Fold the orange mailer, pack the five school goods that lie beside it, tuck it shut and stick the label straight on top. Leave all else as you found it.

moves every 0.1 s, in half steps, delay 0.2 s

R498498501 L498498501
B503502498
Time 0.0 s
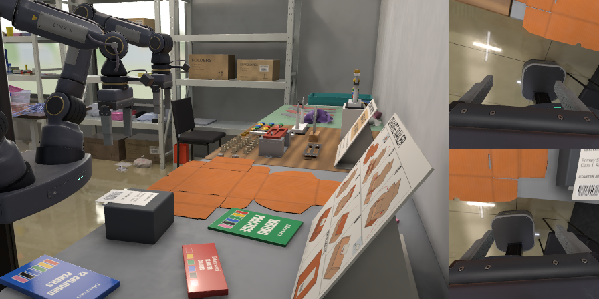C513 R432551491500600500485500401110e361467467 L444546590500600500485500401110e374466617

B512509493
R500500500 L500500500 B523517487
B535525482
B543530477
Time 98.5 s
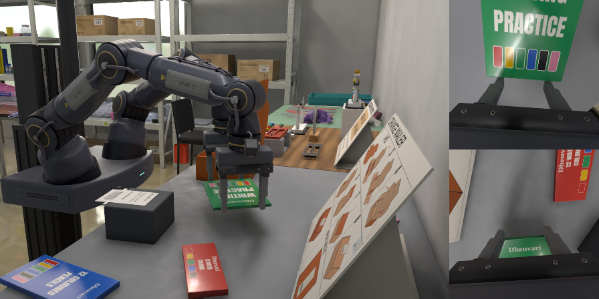C513 R509575440500600501402501482070e440499473 L500576490501600499402501482070e468503561

R457478580503510501500 L473476570498510501500
R456478581503510501500 L473476570497510499500
R459480579503510501500 L474478567497510499500
R462480581503510501500 L477478569498512501500
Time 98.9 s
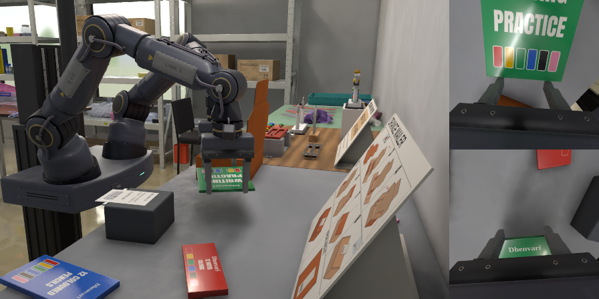C513 R500571455500600501401500490070e431485480 L496572505501600499401500490070e469492576

R468482585504510500500 L484480572498512501500
R476484590504512500500 L492482576498512501500
R489488596503512501500 L507486581498512501500
R501492600503512501500 L519490585496512501500
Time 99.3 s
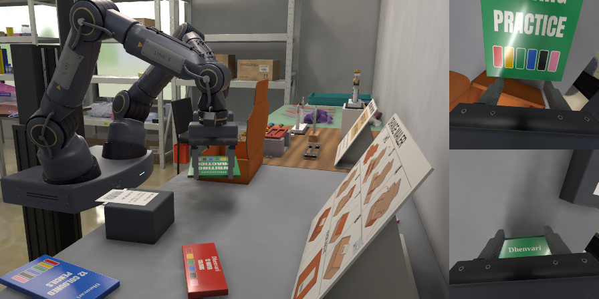C513 R493568470500600501400500497070e423476486 L492568520501600499400501497070e467483591

R510496601503512501500 L526494586496512500500
R514498601503512501500 L530496585497512499500
R514498599502512499500 L530496585500512500500
R514496601504512499500e515504535 L532496584500512500500
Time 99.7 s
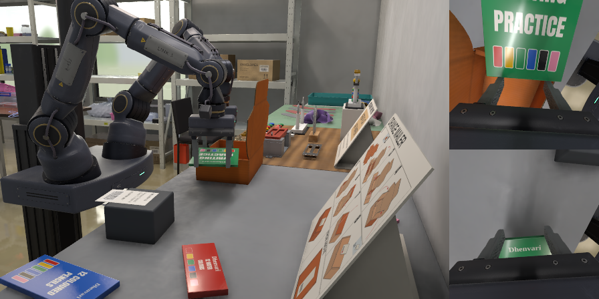C513 R492566488500600501400500506070e422473494 L496567539500600498400500506070e465479606

R516496599504512499500e517506534 L531496582497512499500
R516496601504512499500 L532496584497512499500
R516498601502512499500 L530496585498512501500
R517498603502512499500 L532496584498512501500
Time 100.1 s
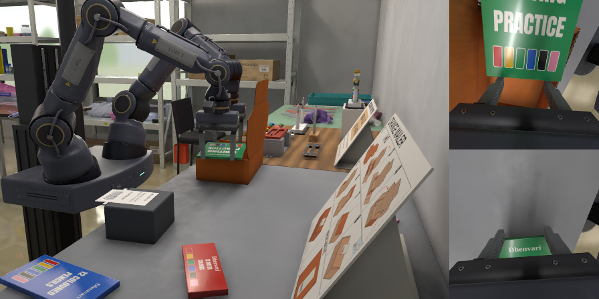C513 R496566507500600501401500515070e425474502 L503567557500600499401500514070e462478617

R516502601504512499500 L531502582497512499500
R515514592504512499500 L528512575499512498500
R509542565 L516542549
R506572534 L505572519498504501500
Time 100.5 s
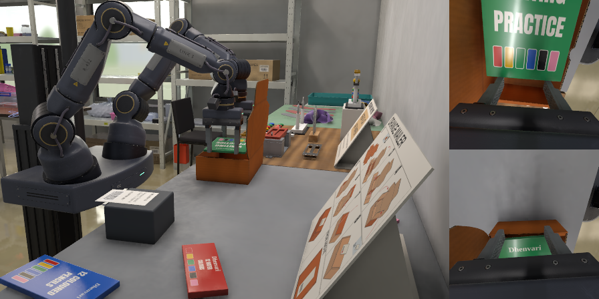C513 R499567526500600501403500523070e429475512 L510567575500600498403500522070e459477626

R501588515 L498588501
R501586508 L496586495e544536496
R500564506 L495564493
R500538506 L495538493
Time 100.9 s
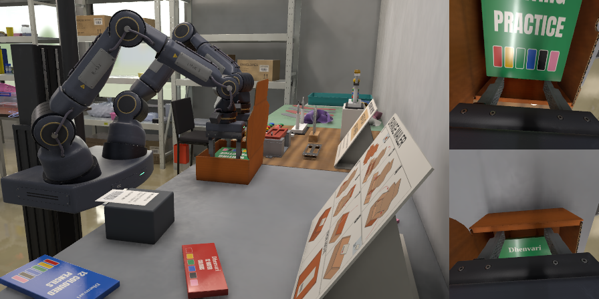C513 R500581534500600501403500525070e435481518 L513581583499600498403500525070e463481628

R500516504 L495516493
hold
hold
hold
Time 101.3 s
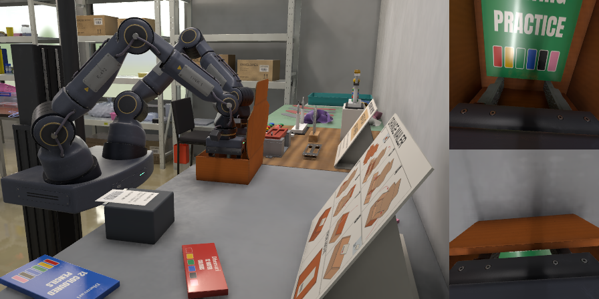C513 R500590534500600501403500526070e439484519 L513591583500600498403500525070e468485628

R497498499 L497498499
R495496493 L500496504
R497488493 L500486506
R498472494 L497470503
R494436500 L492436501
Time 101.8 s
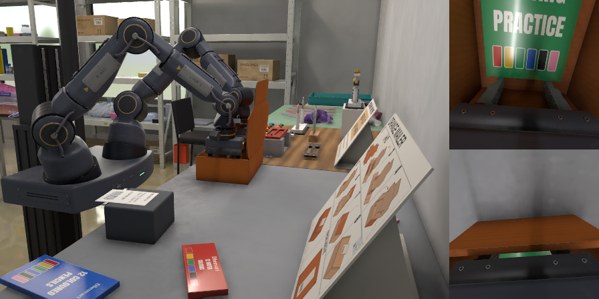C513 R500590534501600502403500526070e439484518 L513590583499600498403500526070e468485628

R487402500500500500540 L488404502
R482390496 L486390507
R477396485 L488394519500496500500
R466432455 L497430555502486499500
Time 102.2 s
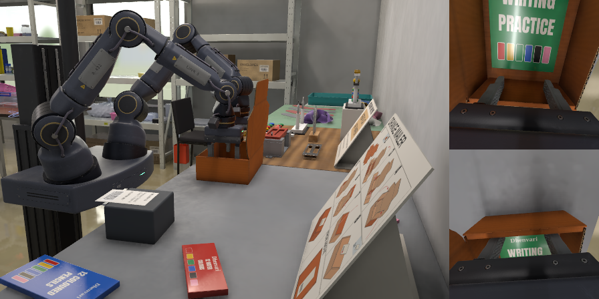C513 R499578534501600502403500525070e433479517 L512578584500600497403500526070e461480630

R453464421 L506464590503478501500
R444488401 L512490611501474502500
R443496400 L512496611500474500500
R445500399 L511498614502472499500
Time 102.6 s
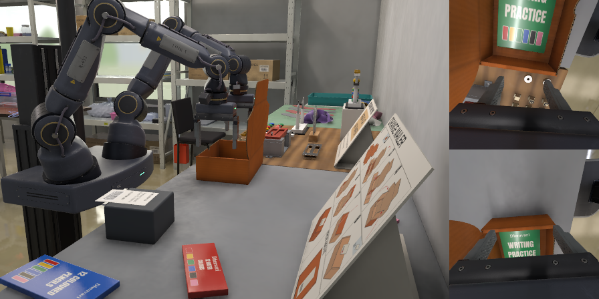C513 R492563525501600502403500526109e422471510 L512563595500600498402500517070e450474634

R445500399 L506498613502472499500
R446500401500494500500 L489500609502472499500
R447502398500486500500 L472498609502472499500
R448504396500476500500 L454498605502472499500
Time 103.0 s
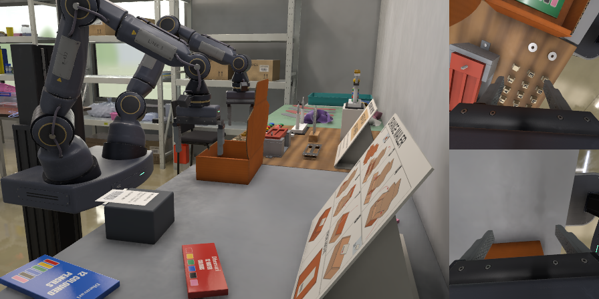C513 R481563504501600503403500525110e411467499 L515563619500600498400500498070e445473639

R451506399498468501500 L443498598503474501500
R453506398498464501500 L438498596503474501500
R455506397498462501500 L438494592500472500500
R454508395498460501500 L444474583500470500500
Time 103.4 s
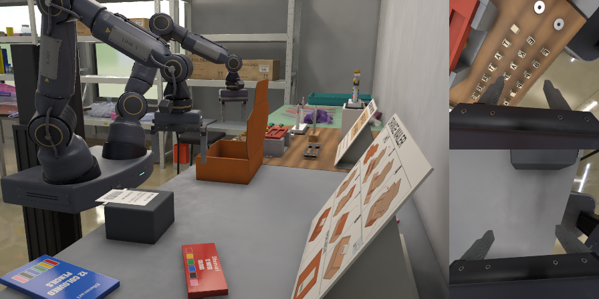C513 R470564482501600503400500510110e402466490 L507563641501600499403500478070e435471640

R453508398499460498500 L453456569502470499500
R454508400499462498500 L472466540502482499500
R456506399498462501500
R456508399498460501500 L498498501501498502500
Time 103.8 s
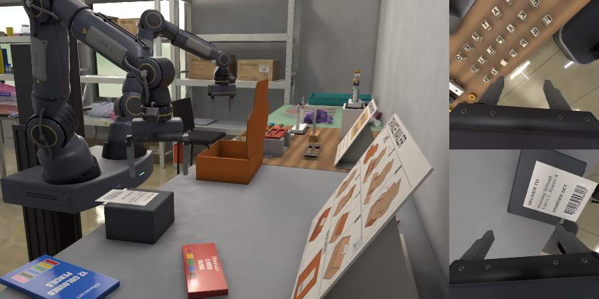C513 R461565461500600502402501481110e397467483 L495558659501600500410501457070e426467638

R455508397498460501500
R453508398497460499500
R454506400497460499500
R452506396498460501500
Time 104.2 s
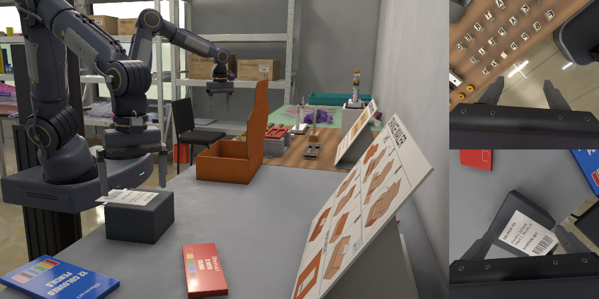C513 R451567439500600502411500454110e396469478 L494556661500600500411500454070e425467638

R454508395500460500500
R456508399499460498500
R454508400497460499500
R454506400497460499500
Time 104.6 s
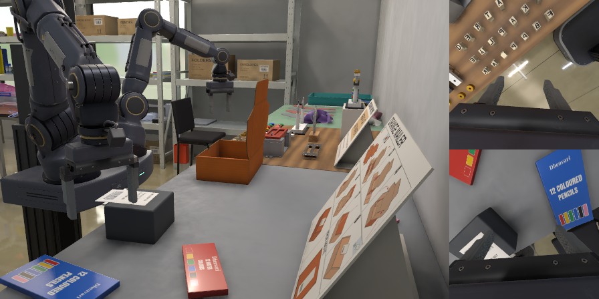C513 R442569417500600501428501430110e398474470 L494556661500600500411500454070e425467638

R458506405498464501500
R474504441498478501500
R490502480
hold
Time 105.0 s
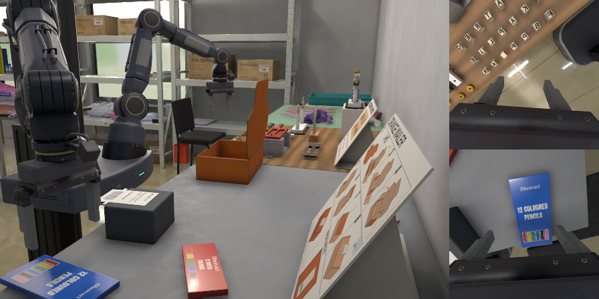C513 R432571396500600501451501413110e400481460 L494556660500600500411500454070e425467638

L499500503
hold
R498498501
R496514500
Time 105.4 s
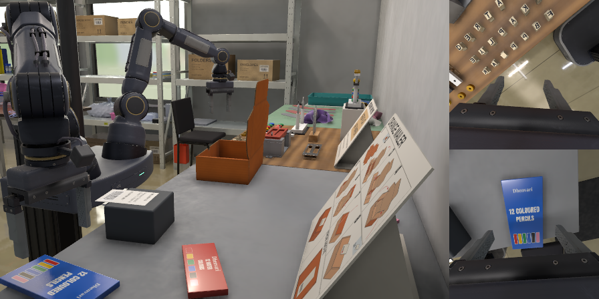C513 R431571393500600500454500411110e400483458 L494556660500600500411500454070e425467638

R495546498
R494572496
R495578498
R498568501499498498500
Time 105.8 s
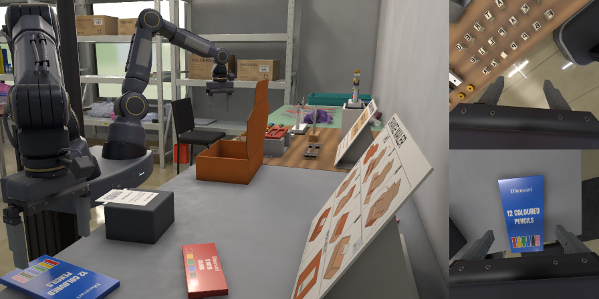C513 R431577393499600500454500411110e401484457 L494556661500600500411501454070e425467638

R499548503
R498526501
R498510501
hold
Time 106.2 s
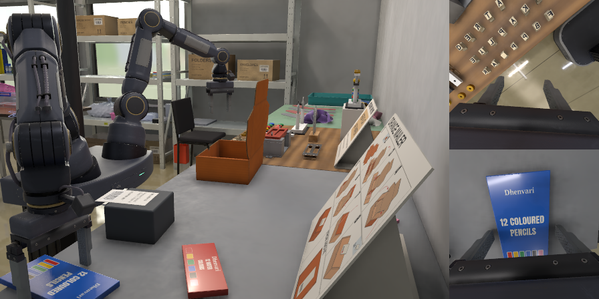C513 R431590393500600500454500411110e403489453 L494556660500600500411500454070e425467638

hold
R498498501500500500472
hold
hold
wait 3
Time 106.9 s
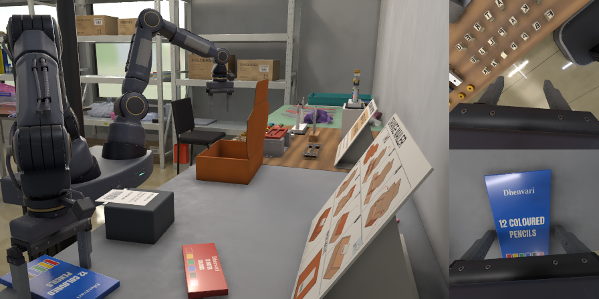C513 R431591393500600500454500411110e403490452 L494556660500600500411500454070e425467638

hold
hold
R498480501
R498448501500500500490
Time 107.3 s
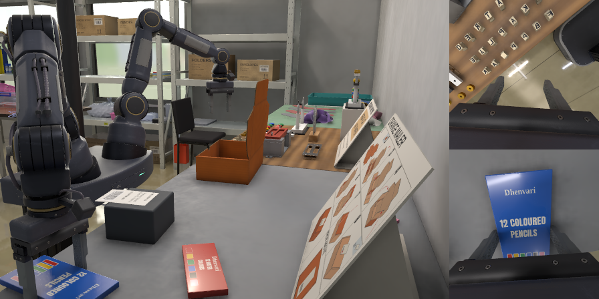C513 R431591393500600500454500411090e403490452 L494556660500600500411500454070e425467638

R498438501
R501462502
hold
hold
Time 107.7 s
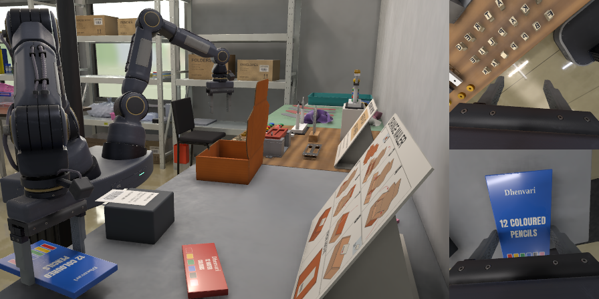C513 R430582393500600500454500411089e401486455 L494556661500600500411501454070e425467638

hold
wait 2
R503462520500506500500
R511432545500510500500
R521438573500516500500
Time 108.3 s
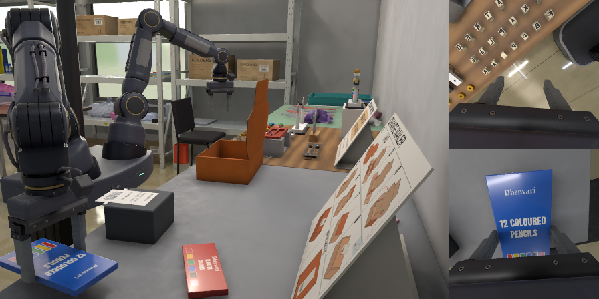C513 R431582393500600500454500411089e401486455 L494556660500600500411501454070e425467638

R526470593500520500500
R532484603500522500500
R531486606500522500500
R531488606502522499500
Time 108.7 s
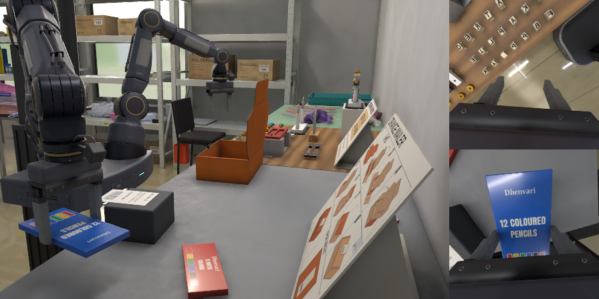C513 R435572406500600500445500417089e398477465 L494556661500600500411501454070e425467638

R530488604502524499500
R530488604503524501500
R530486604500522500500
R530486602500522500500
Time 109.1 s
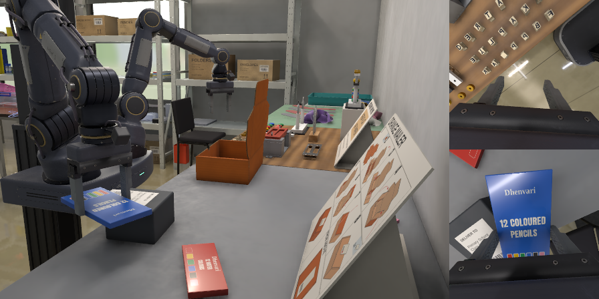C513 R442570429500600500431500427089e393470475 L494556661500600500411501454070e425467638

R530486604502524499500
R531488606502524499500
R531488606500524500500
R530488604500522500500
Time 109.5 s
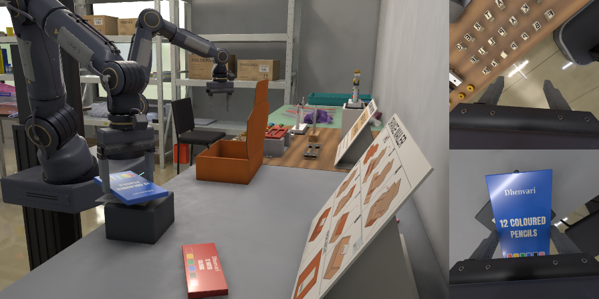C513 R449567450500600500420500440089e389467480 L494556661500600500411500454070e425467638

R530488604502522499500
R530488602502524499500
R530486604502524499500
R536490602502524499500
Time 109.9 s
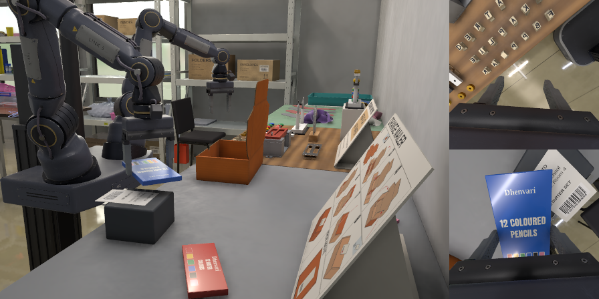C513 R456565473500600499411500454089e390466484 L494556661500600500411500454070e425467638

R544492599500522500500
R550496594500522500500
R555498595502524499500
R555502590502524499500
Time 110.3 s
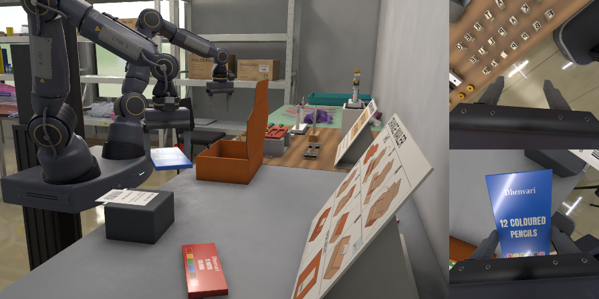C513 R464563494500600500405499470089e397465489 L494556661500600500411500454070e425467638

R557502590499522498500
R559500589499522498500
R560500591501522497500
R559502589502524499500
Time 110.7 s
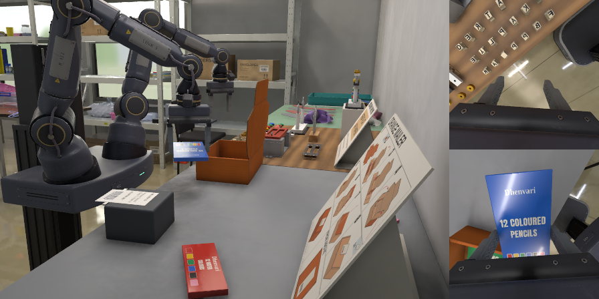C513 R477563514499600500401499487089e410467498 L494556661500600500411501454070e425467638

R558502587502524499500
R558500587501522497500
R558500587499522498500
R559502589500522500500
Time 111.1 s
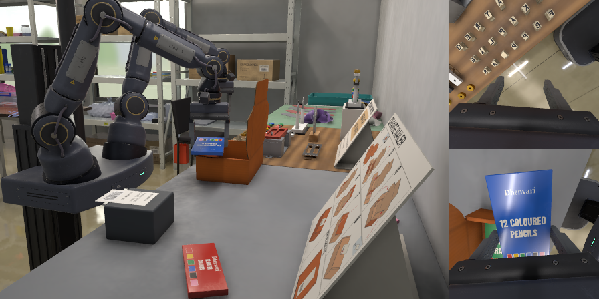C513 R490564533499600500400499505089e423472510 L494556661500600500411500454070e425467638

R556508586502522499500
R544534567501516497500
R527566543501512497500
R512592521
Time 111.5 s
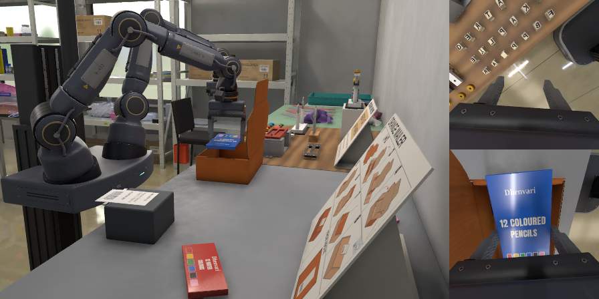C513 R503565552499600500402499521089e434481524 L494556661500600500411500454070e425467638

R502600506
R499574496
R497544497
R497516499
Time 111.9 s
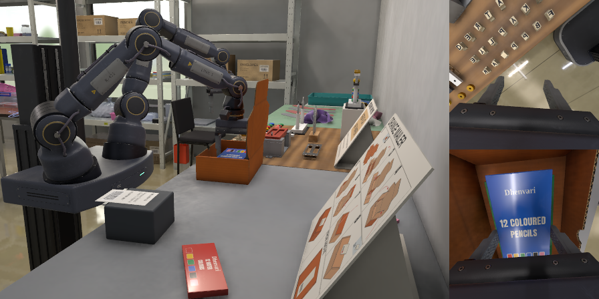C513 R507582559500600500403500526089e442490531 L494556661500600500411500454070e425467638

hold
hold
R497498499500500500513
hold
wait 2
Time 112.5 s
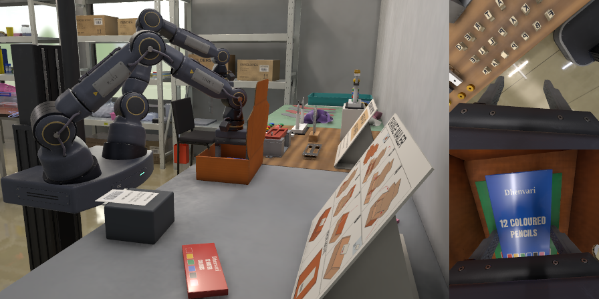C513 R507589558500600500403500526089e443492531 L494556661500600500411500454070e425467638

hold
hold
R497490499
R497452499e491484488
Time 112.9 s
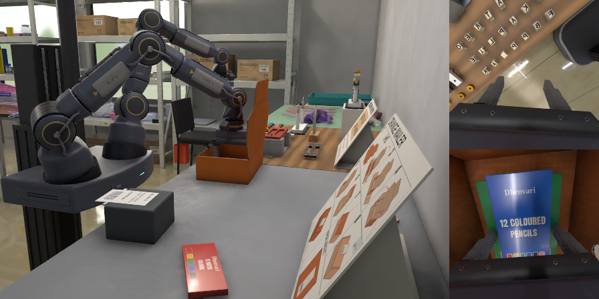C513 R507588558500600500403500526102e443492531 L494556661500600500411500454070e425467638

R497410497
R497388493
R494394483500498500487
R485424450500496500500
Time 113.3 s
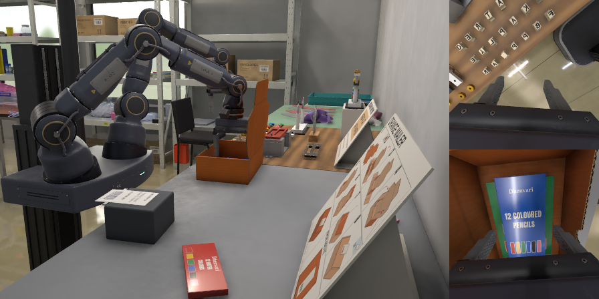C513 R507576558500600500403500526102e441488529 L494556661500600500411500454070e425467638

R475462415498494501500
R469486394500492500500
R467496390501490502500
R467500390500490500500
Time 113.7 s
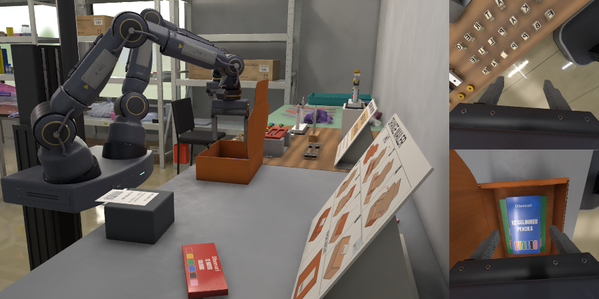C513 R503563546500600500403500523089e434480522 L494556661500600500411500454070e425467638

R468500392500490500500
R467498389500492500500
R467498389498492501500
R467498390498492501500
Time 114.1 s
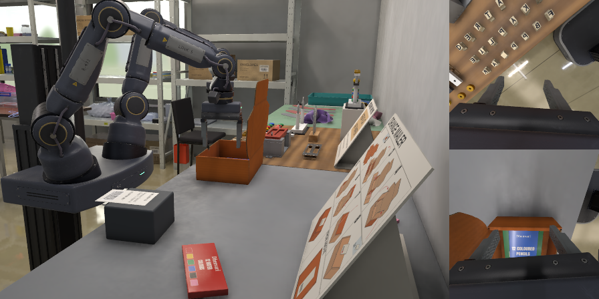C513 R497563523500600501401500515089e427474509 L494556661500600500411500454070e425467638

R472500391500490500500
R479502388500490500500
R486504388500492500500
R492506388500492500500
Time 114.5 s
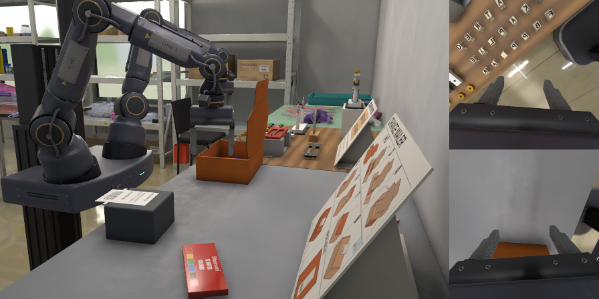C513 R491563500500600500400500509089e420471498 L494556661500600500411500454070e425467638

R496508386500490500500
R500510387498490501500
R501510389498492501500
R500510387500492500500
